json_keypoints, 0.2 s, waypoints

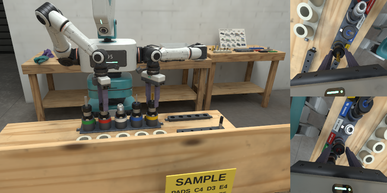R 333 -34 134, 0 0 -100, 94 35 0, 60. L 330 222 134, 0 0 -100, -82 -57 0, 48. Base. Camera 1347 31 611, -91 14 -39, 14 99 1
{"right": {"points": [332.7, -33.6, 253.6, 295.8, -48.0, 133.6, 370.3, -20.3, 133.7]}, "left": {"points": [330.5, 221.4, 254.2, 301.9, 202.2, 134.3, 358.3, 241.0, 134.2]}, "base": [0.0, 0.0, 0.000]}

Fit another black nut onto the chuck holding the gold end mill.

{"right": {"points": [332.7, -32.8, 253.6, 301.5, -57.2, 133.6, 364.9, -9.2, 133.7]}, "left": {"points": [331.6, 222.2, 252.7, 298.9, 200.2, 132.8, 363.6, 244.6, 132.7]}}
